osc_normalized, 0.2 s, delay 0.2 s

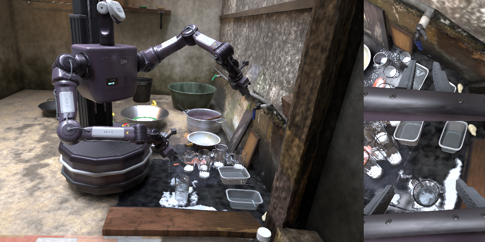R 457 137 257, 30 64 -71, 90 -43 0, 110. L 593 488 574, 19 61 -76, 95 -31 0, 29. Camera 1195 -700 895, -62 70 -36, 74 68 6

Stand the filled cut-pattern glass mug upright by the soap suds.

[0.000, 0.000, 0.000, 0.000, 0.000, 0.000, -1.00, 0.000, 0.000, 0.000, 0.000, 0.000, 0.000, 0.47]
